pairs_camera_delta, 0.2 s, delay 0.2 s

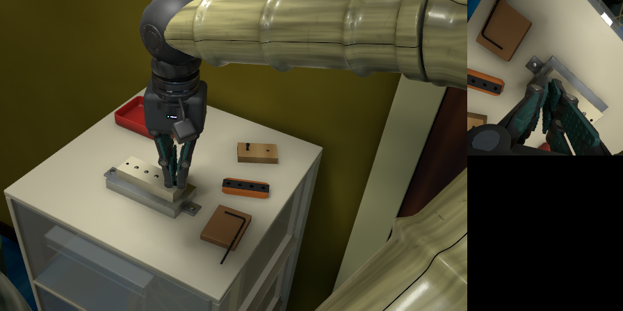R -87 22 779, -6 78 63, -100 -9 1, 5. Camera 1446, 7 -78 -63

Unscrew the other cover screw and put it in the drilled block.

position x=-13 y=+6 z=-4 rotation rx=+3.4 ry=-42.5 rz=-33.4 grip=-5
